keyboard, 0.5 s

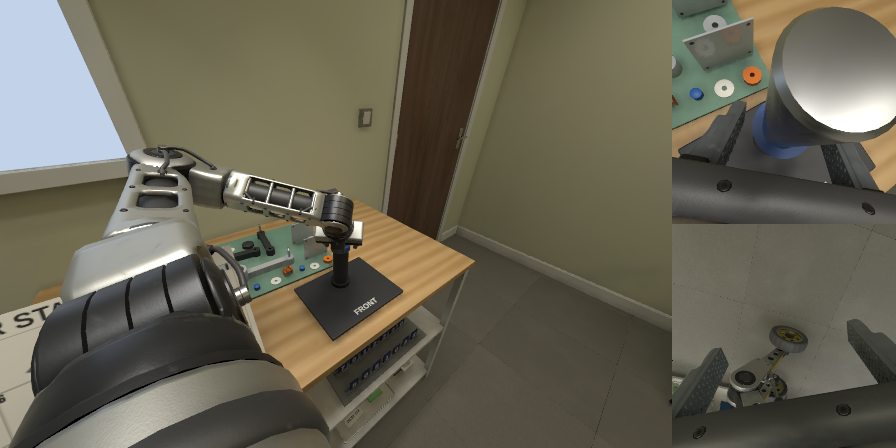R 336 501 -465, 0 100 0, -42 0 -91, 110. L 14 357 511, 7 77 63, 99 0 -11, 68. Base. Head 55 30. Camera 1292, 0 50 87, 100 0 0

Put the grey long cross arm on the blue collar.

L> r88
